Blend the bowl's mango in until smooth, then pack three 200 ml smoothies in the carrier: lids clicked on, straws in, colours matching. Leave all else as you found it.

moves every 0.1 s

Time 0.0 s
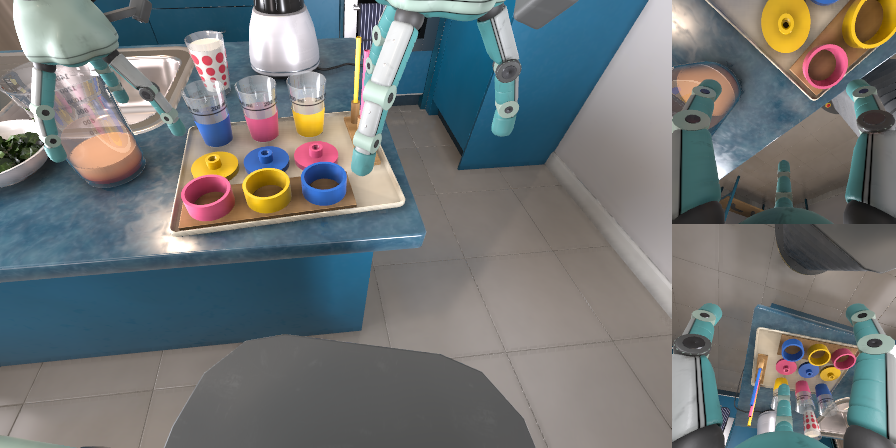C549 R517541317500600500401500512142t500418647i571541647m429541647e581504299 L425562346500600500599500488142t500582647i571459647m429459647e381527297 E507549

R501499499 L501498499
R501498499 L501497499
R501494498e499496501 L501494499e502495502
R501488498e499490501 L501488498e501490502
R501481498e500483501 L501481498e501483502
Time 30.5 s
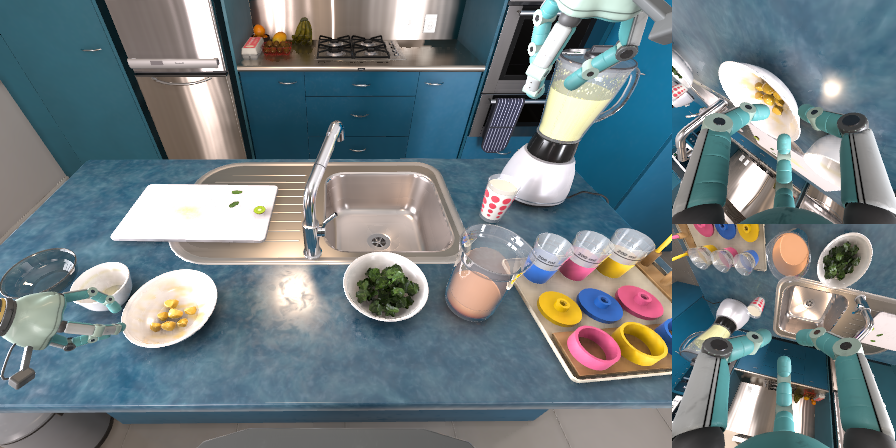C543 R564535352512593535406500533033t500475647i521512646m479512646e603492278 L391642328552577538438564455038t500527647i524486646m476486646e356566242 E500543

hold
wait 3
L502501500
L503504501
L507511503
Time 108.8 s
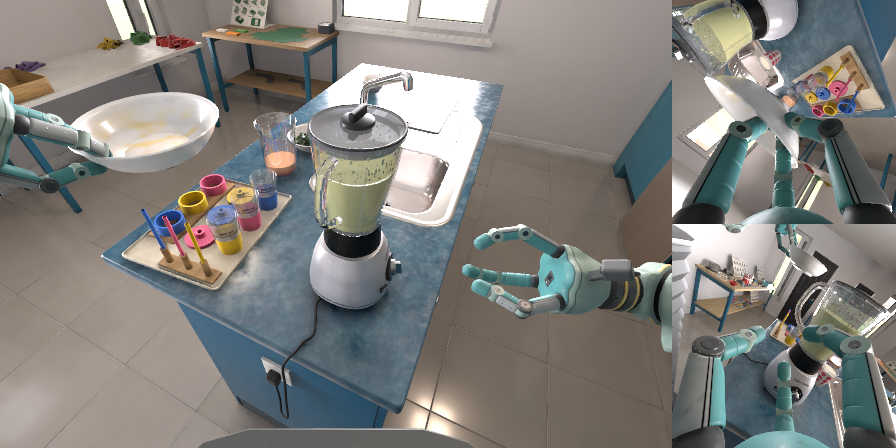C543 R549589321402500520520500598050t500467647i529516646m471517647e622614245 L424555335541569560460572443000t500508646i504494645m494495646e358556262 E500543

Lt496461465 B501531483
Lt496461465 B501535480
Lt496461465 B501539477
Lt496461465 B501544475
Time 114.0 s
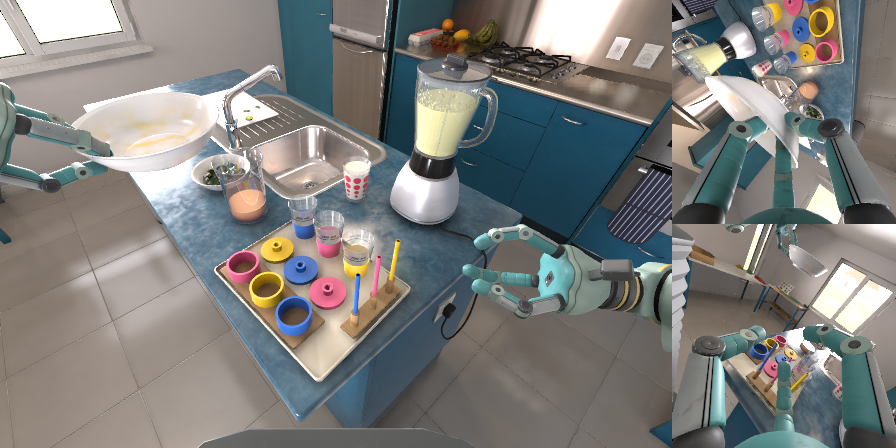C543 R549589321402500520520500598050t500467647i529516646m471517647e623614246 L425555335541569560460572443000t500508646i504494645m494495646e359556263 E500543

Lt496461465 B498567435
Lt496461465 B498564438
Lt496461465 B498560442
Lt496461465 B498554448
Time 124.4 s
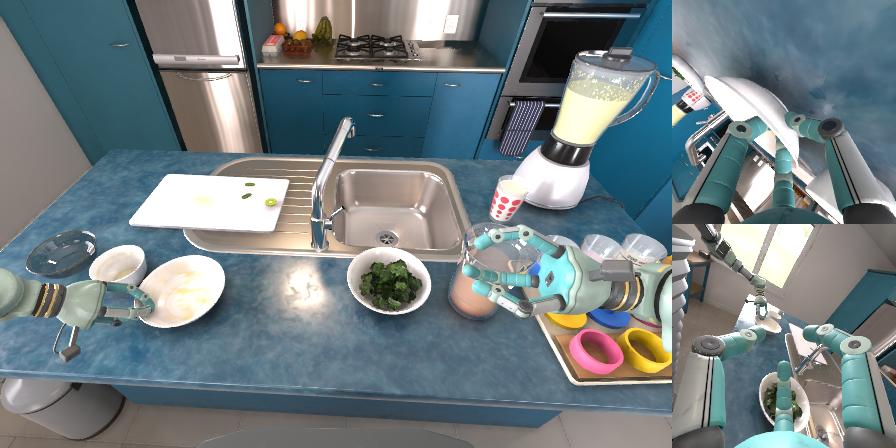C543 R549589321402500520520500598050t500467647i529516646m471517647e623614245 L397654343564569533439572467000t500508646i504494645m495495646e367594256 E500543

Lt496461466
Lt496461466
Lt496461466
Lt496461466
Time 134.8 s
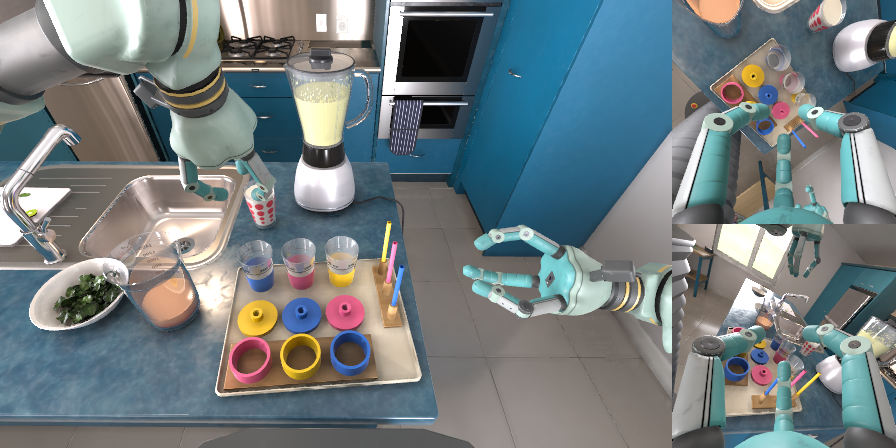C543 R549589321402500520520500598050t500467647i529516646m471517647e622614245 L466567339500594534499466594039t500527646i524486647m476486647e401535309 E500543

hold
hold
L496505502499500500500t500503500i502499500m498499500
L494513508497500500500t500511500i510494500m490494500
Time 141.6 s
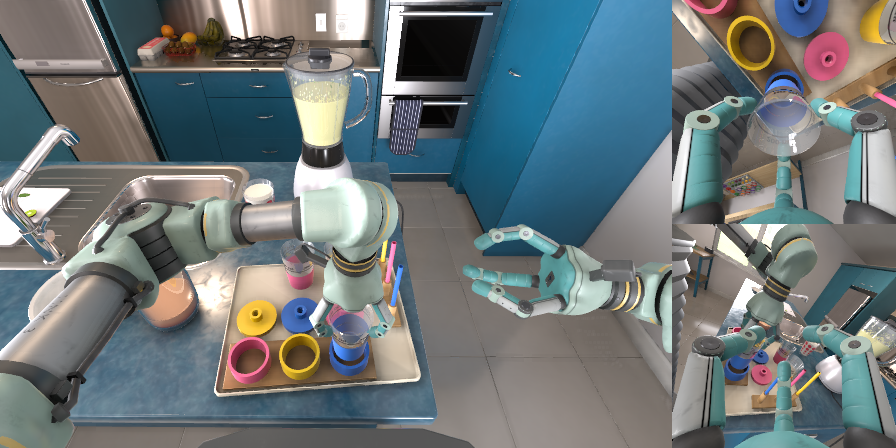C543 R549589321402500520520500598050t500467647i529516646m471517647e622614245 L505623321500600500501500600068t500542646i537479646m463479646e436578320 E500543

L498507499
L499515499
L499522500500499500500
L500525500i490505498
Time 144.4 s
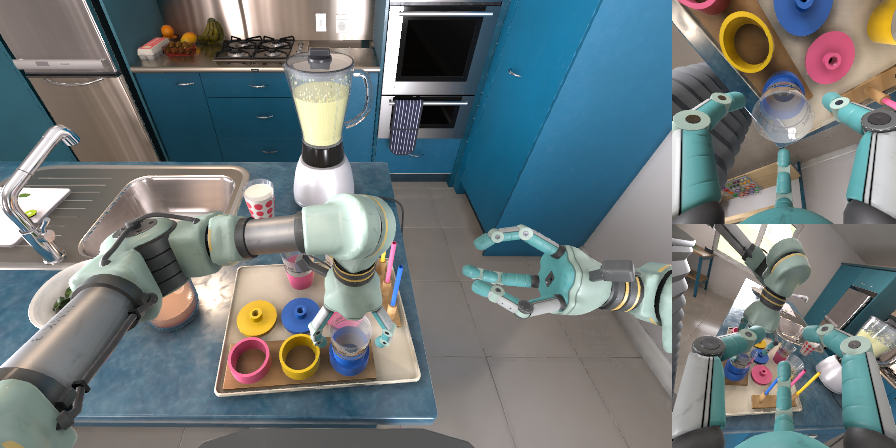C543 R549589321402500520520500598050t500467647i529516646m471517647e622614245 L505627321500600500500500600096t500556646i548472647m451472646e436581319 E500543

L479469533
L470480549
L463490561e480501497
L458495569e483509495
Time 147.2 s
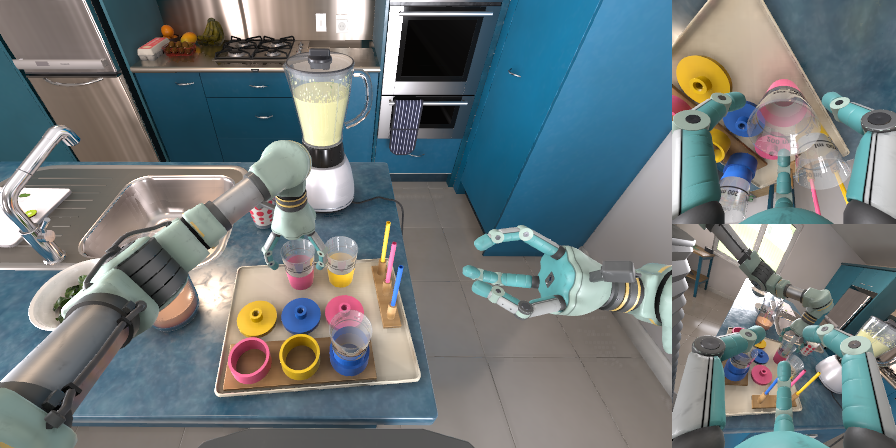C543 R549589320402500520520500598050t500467647i529516646m471517647e622614245 L478637368500600500500500600096t500556646i548472647m451472646e432590315 E500543

Lt500487500i490506500m511506500
Li490506500
Lt500489500i490506500m510506500
Lt500490500i490506500m510506500
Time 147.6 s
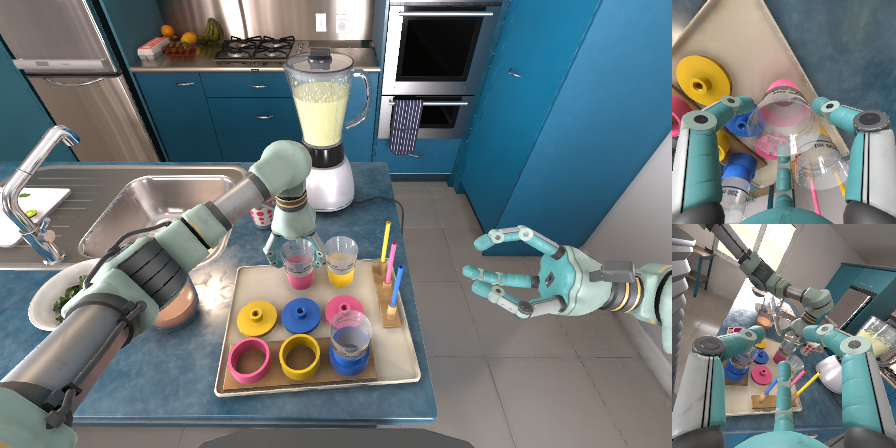C543 R549589320402500520520500598050t500467647i529516646m471517647e622614245 L478637368500600500500500600072t500543646i539477647m461478646e432590315 E500543

Lt500497500i496502500m504502500
Lt500495499i493504499m507504499
Lt500492498i489507497m511507497
L499497499e505502500
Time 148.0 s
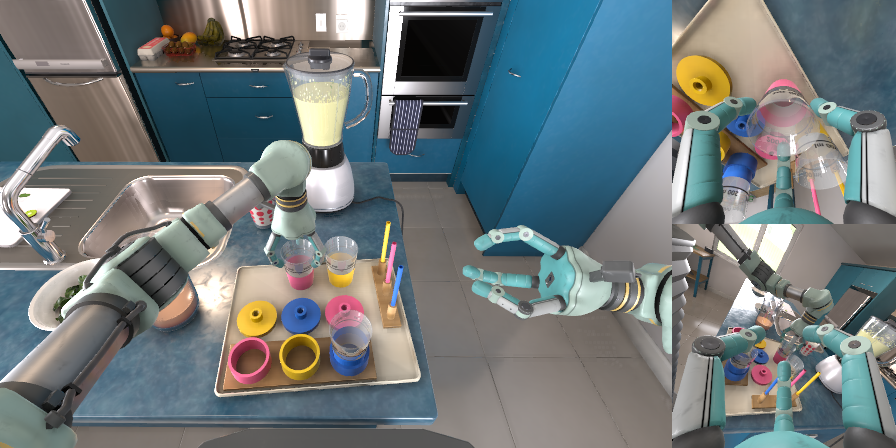C543 R549589320402500520520500598050t500467647i529516646m471517647e622614245 L478637368500600500500500600069t500542647i537478647m463478647e432590315 E500543

L499492499
L499485498m510505498
L499471498
L498459497
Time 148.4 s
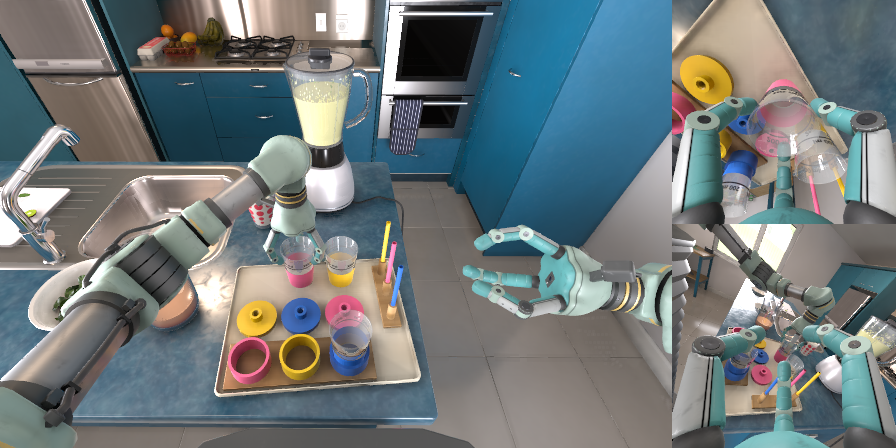C543 R549589320402500520520500598050t500467647i529516646m471517647e622614245 L478634368500600500500500600068t500542647i537479647m464479646e432588315 E500543

L495454490
L491456479
L484468459
L476480442
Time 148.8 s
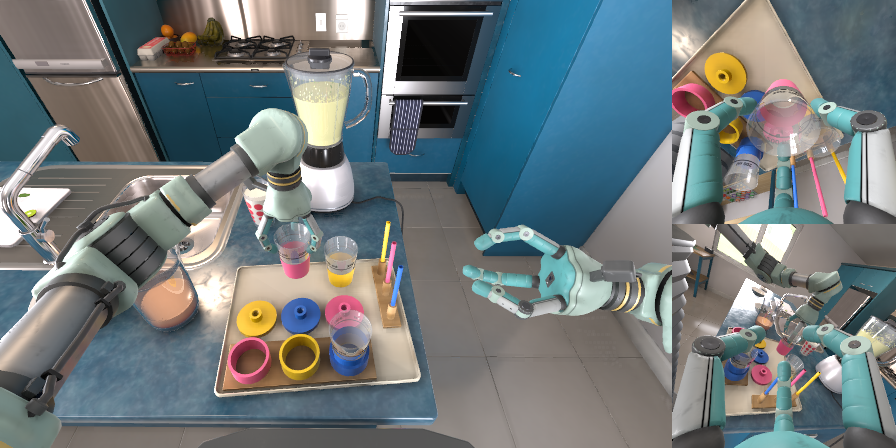C543 R549589320402500520520500598050t500467647i529516646m471517647e622614244 L476621364500600501500499600068t500542647i537479647m464479646e425580317 E500543

L471491428
L468497420e438497477
L467499417e441499474
L467500417
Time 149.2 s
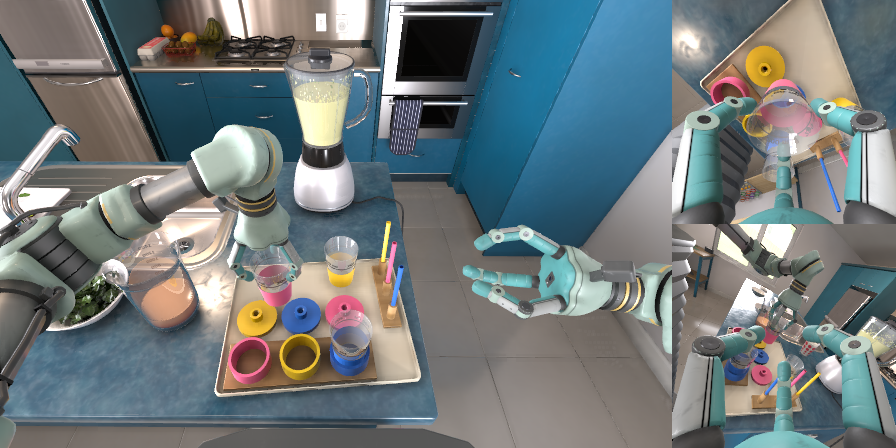C543 R549589320402500520520500598050t500467647i529516646m471517647e622614245 L467619342500600502500498600068t500542647i537479647m464479646e406578311 E500543

L469502420
L472504428
L480510447
L488514468
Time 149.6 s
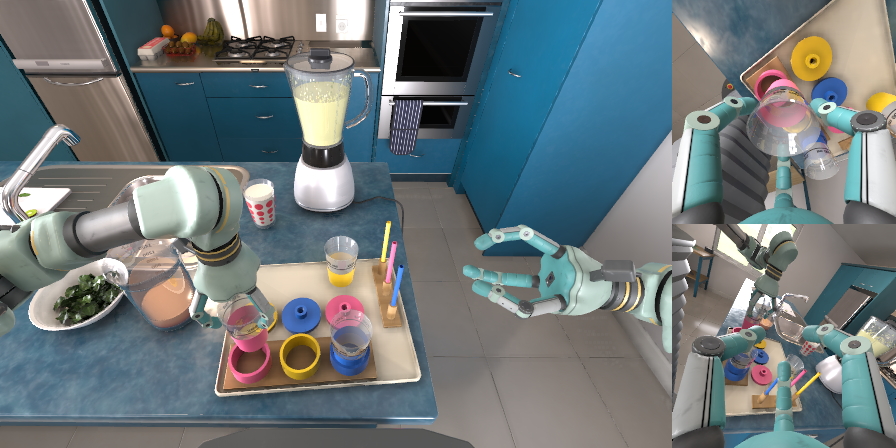C543 R549589321402500520520500598050t500467647i529516646m471517647e622614245 L459620320500600501500499600068t500542647i537479647m464479646e393577303 E500543

L494513485
hold
L499503498
hold
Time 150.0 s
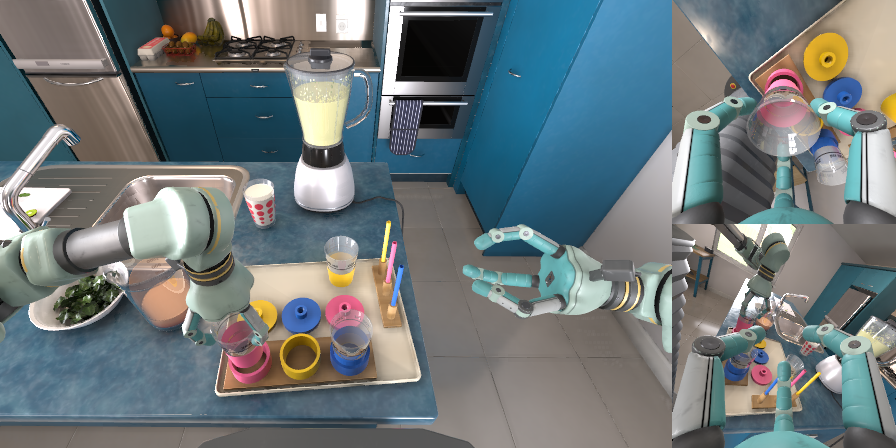C543 R549589321402500520520500598050t500467647i529516646m471517647e622614245 L458623317500600500500500600068t500542647i537479647m464479646e391579301 E500543

hold
hold
L499503498
L500507499
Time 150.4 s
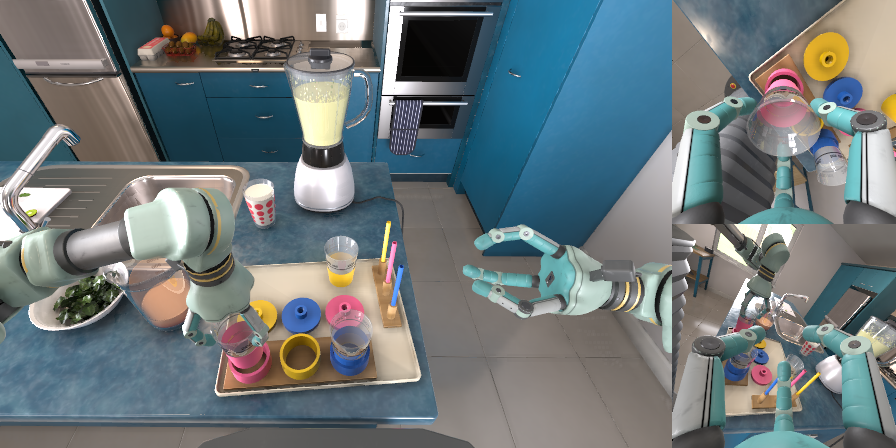C543 R549589321402500520520500598050t500467647i529516646m471517647e622614245 L458624317500600500500500600068t500542647i537479647m464479646e391579301 E500543

L500515499e503519495
L500521500
L500524499
L500523499m509506498
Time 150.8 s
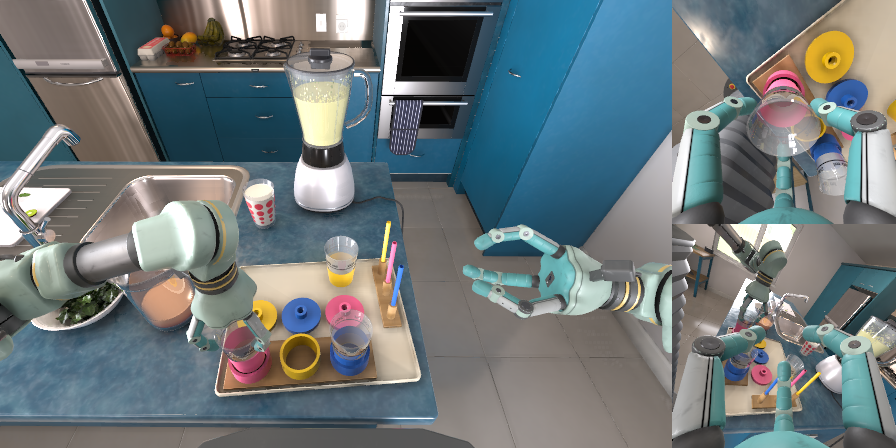C543 R549589321402500520520500598050t500467647i529516646m471517647e622614245 L458629317500600500500500600068t500542647i537479647m464479646e392585299 E500543

L500518499
L500512499
hold
hold
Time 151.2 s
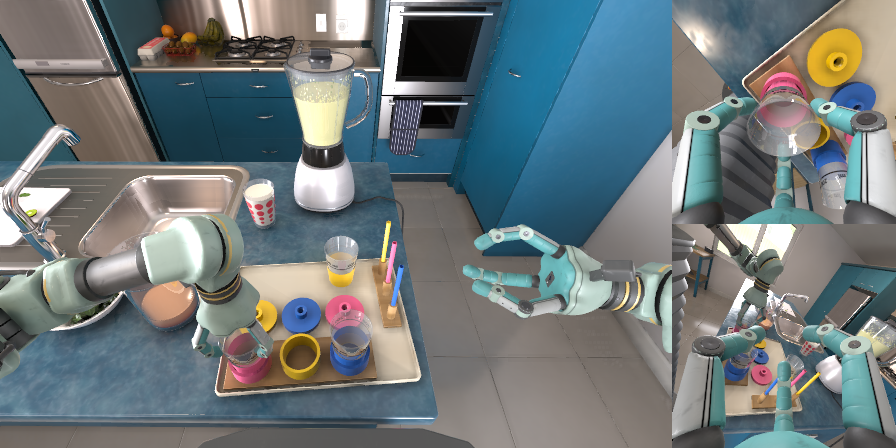C543 R549589321402500520520500598050t500467647i529516646m471517647e622614245 L458634317500600500500500600068t500542647i537479646m463479646e392590297 E500543

L499500499
hold
hold
hold
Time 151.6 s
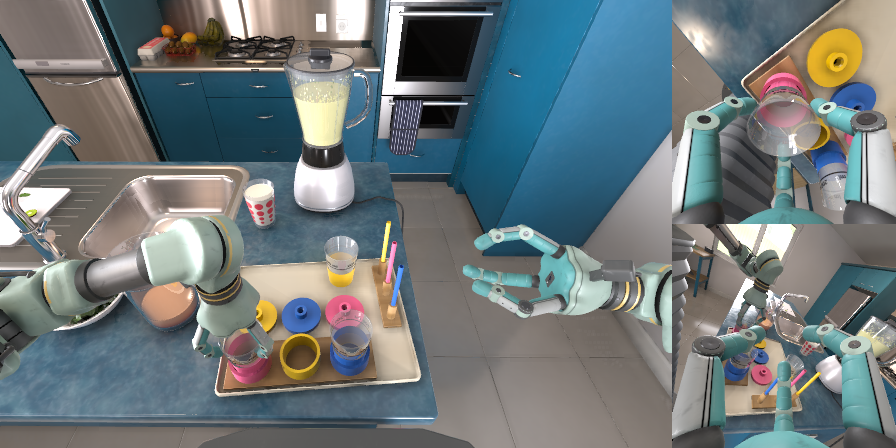C543 R549589321402500520520500598050t500467647i529516646m471517647e622614245 L458635317500600500500500600068t500542647i537479646m463479646e392590297 E500543

Lt500496499i495503499m505503499
Lt500499500i500500501m501500500
Lt500501500i501499500m499499500
Lt500503500i502499500m498499500
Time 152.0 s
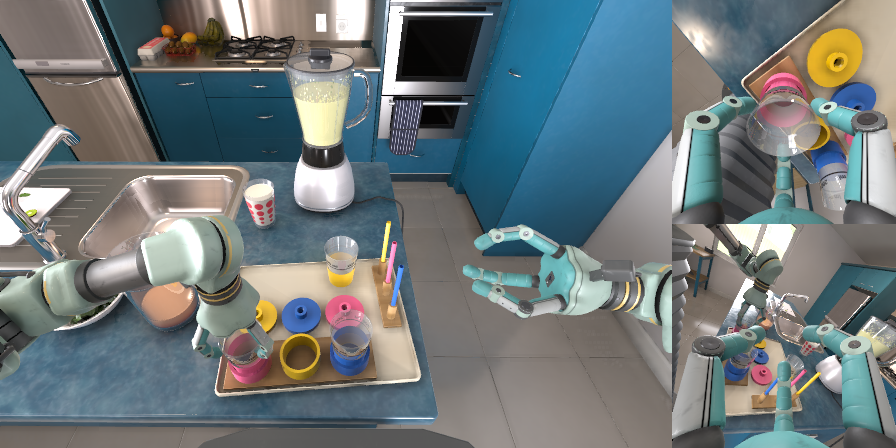C543 R549589321402500520520500598050t500467647i529516646m471517647e622614245 L458635317500600500500500600070t500543647i538478647m463478647e392590297 E500543

Lt500504500i503498500m497498500
Lt500508500i507496500m493496500
Lt500511500i509495500m490494500
hold
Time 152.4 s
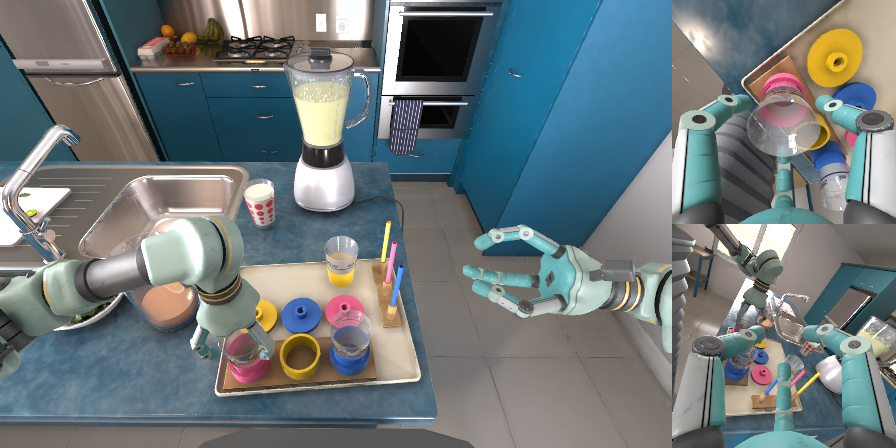C543 R549589321402500520520500598050t500467647i529516646m471517647e622614245 L458635317500600500500500600085t500550647i544475647m456475647e392590297 E500543

hold
Lt500502500
L500496499
L500491498
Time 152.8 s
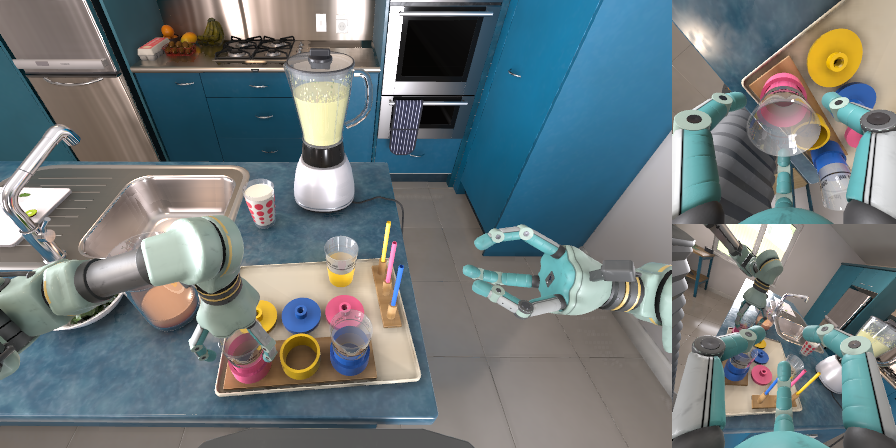C543 R549589321402500520520500598050t500467647i529516646m471517647e622614245 L458635317500600500500500600095t500556647i548472647m452472647e392590297 E500543

L500480499
L500467499
L505460506
L513461515
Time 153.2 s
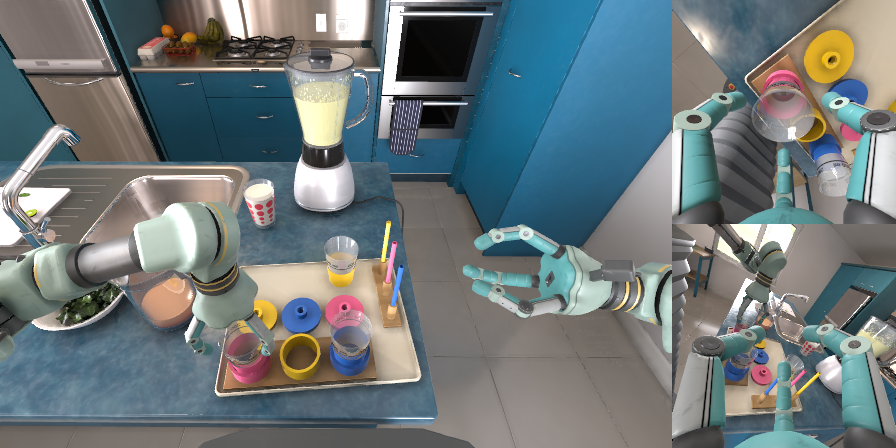C543 R549589321402500520520500598050t500467647i529516646m471517647e622614245 L458627317500600501500499600095t500556647i548472647m452472647e392583300 E500543

L525470530e529479527
L537481544e543491530
L547490555e557499532
L552495561e565503531
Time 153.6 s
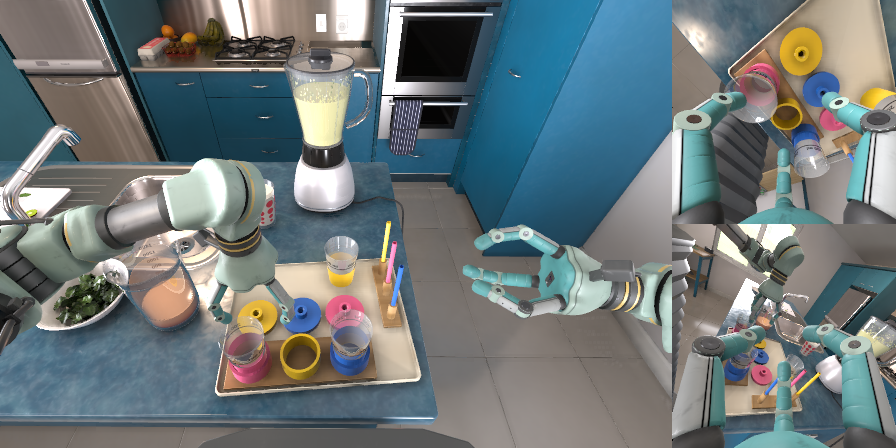C543 R549589321402500520520500598050t500467647i529516646m471517647e622614245 L468620329500600500500500600095t500556647i548472647m452472647e402578309 E500543

L554498563
L553499564
L553499564
L553498564
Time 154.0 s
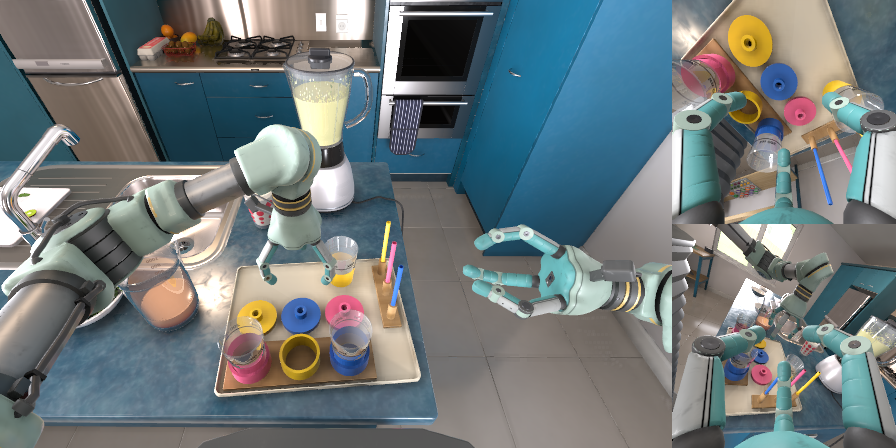C543 R549589320402500520520500598050t500467647i529516646m471517647e622614245 L482620346500600499500501600095t500556647i548472647m452472647e423578317 E500543

L551500561
L547503557
L537510544
L523516526
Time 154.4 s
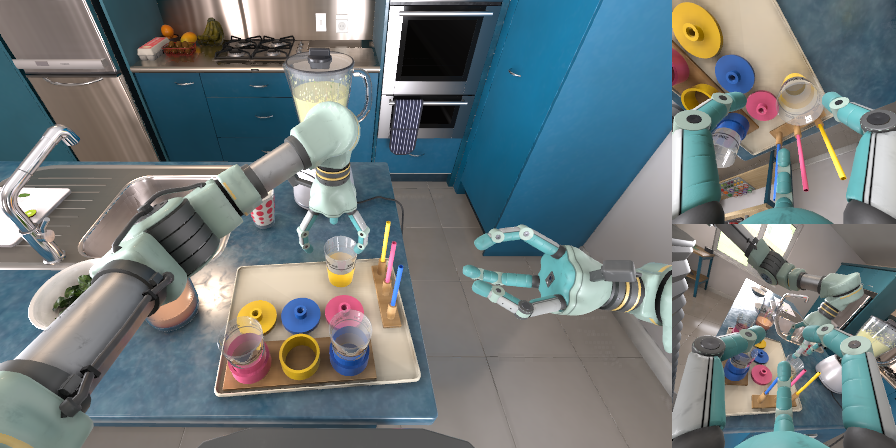C543 R549589320402500520520500598050t500467647i529516646m471517647e622614245 L497620365500600499500501600095t500556647i548472647m452472646e448576320 E500543

L510517511
L501513502
L498506500
hold
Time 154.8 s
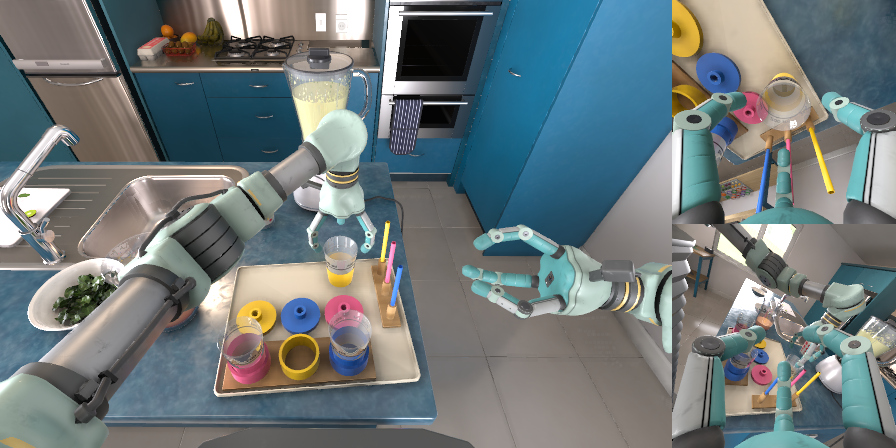C543 R549589320402500520520500598050t500467647i529516646m471517647e622614245 L501625370500600500500500600095t500556647i548472647m452472646e453578319 E500543

hold
hold
hold
L499505498
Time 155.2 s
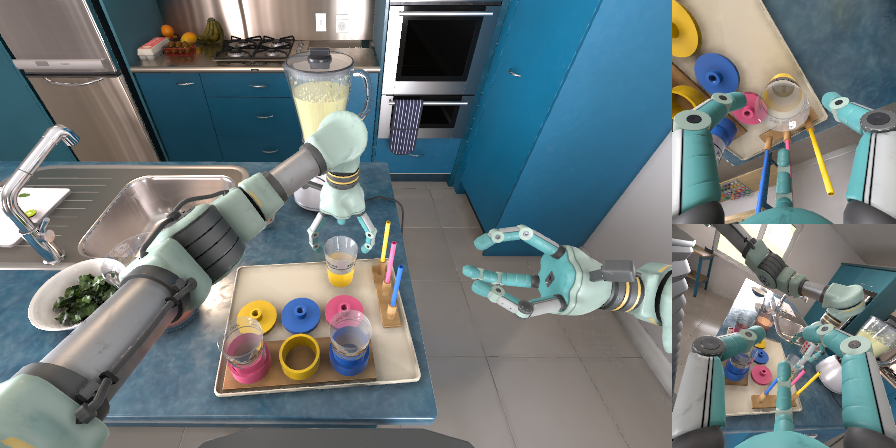C543 R549589320402500520520500598050t500467647i529516646m471517647e622614245 L502625370500600500500500600095t500556647i548472647m452472646e454578319 E500543

L498513498
L497523498
L497529498500501500500
L498526498
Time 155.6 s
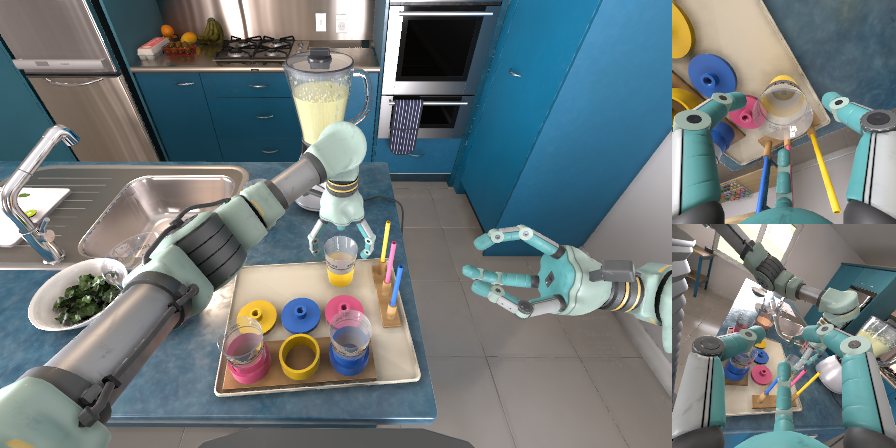C543 R549589320402500520520500598050t500467647i529516646m471517647e622614245 L501631370500600500500500600095t500556647i548472647m452472646e454582318 E500543

L498520498
hold
L499504498
hold
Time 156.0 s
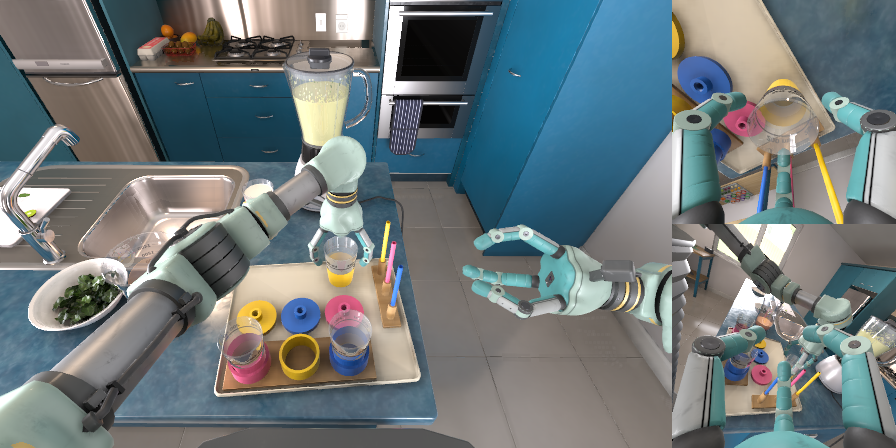C543 R549589320402500520520500598050t500467647i529516646m471517647e622614245 L501636370500600500501500600095t500556647i548472647m452472646e454585317 E500543

hold
hold
Lt500495500i497502500m504502500
Lt500488500i490506500m511506500
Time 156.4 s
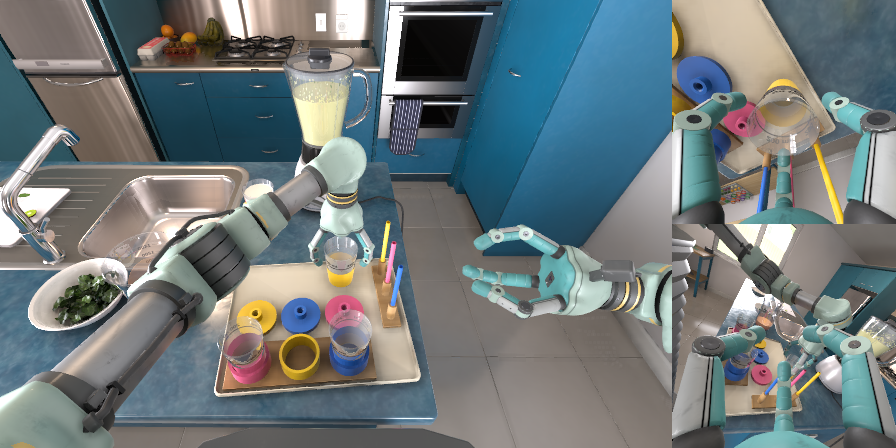C543 R549589320402500520520500598050t500467647i529516646m471517647e622614245 L501636370500600500501500600094t500555647i548473647m452472646e455585317 E500543

Lt500488500
Lt500489500i490506500m510506500
Lt500489500i490506500m510506500
Lt500497499i495503499m504503499
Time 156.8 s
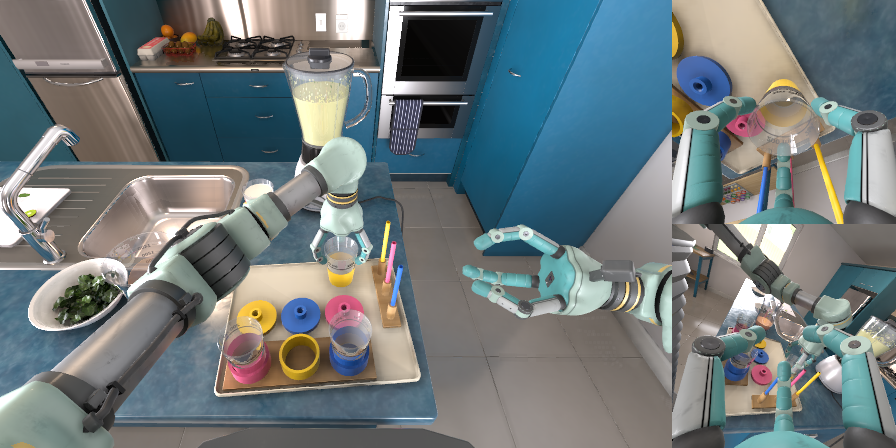C543 R549589320402500520520500598050t500467647i529516646m471517647e622614245 L501636370500600500501500600071t500543647i538478647m462478647e455585317 E500543

Lt500495498i492505498m508505498
L498499498t500492498i488507497m511507497
L498498498i489506497
L498493498m511505498
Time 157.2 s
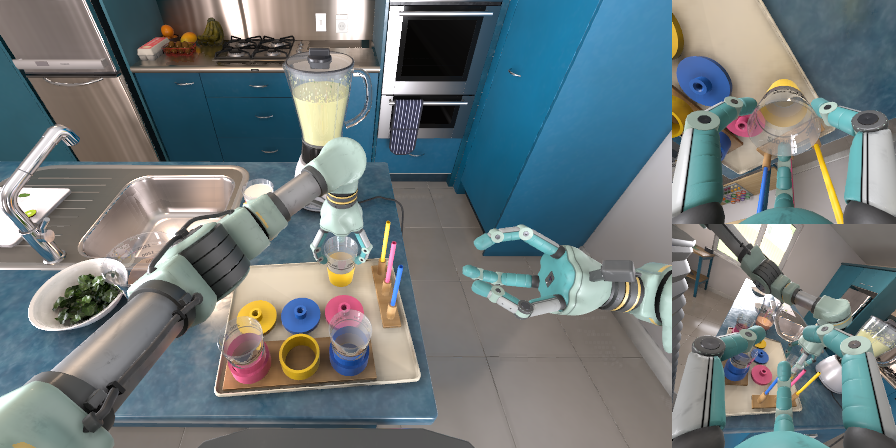C543 R549589320402500520520500598050t500467647i529516646m471517647e622614245 L501636370500600500501500600068t500542646i537479647m463479646e454585317 E500543

L499485498
L499471498
L498459497
L495453489
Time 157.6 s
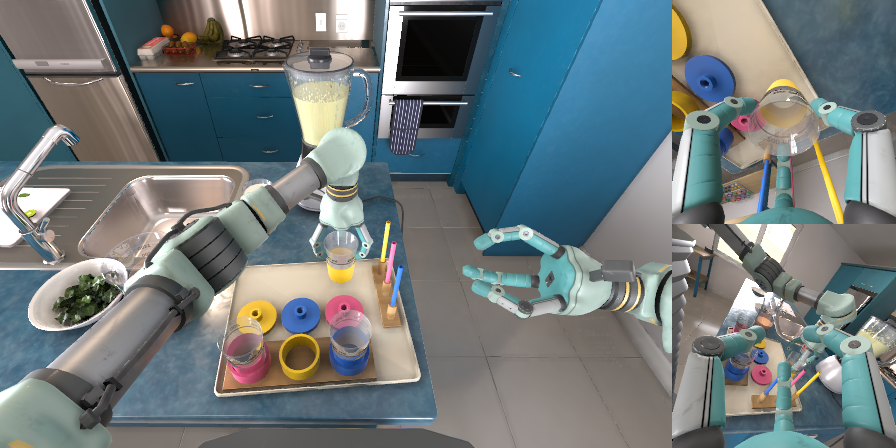C543 R549589320402500520520500598050t500467647i529516646m471517647e622614245 L501630370500600500501500600068t500542646i537479646m464479646e454582318 E500543

L491456479
L484467461
L477480445
L471490430e438503496
